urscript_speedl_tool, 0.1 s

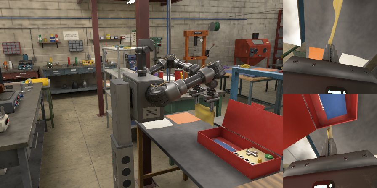R 517 538 1584, 8 100 3, -94 9 -34, 2. L 451 537 1765, 8 100 2, -94 9 -34, 2. Base. Camera 773, -1 25 97, 100 3 0

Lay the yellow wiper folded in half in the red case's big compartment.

speedl(in_tool([0.006, 0.002, -0.005, 0.00, 0.00, 0.00]), a=5) # right
rq_move(244) # right
speedl(in_tool([0.000, 0.000, 0.000, 0.00, 0.00, 0.00]), a=5) # left
rq_move(254) # left
set_base([0.000, 0.000, -0.55])
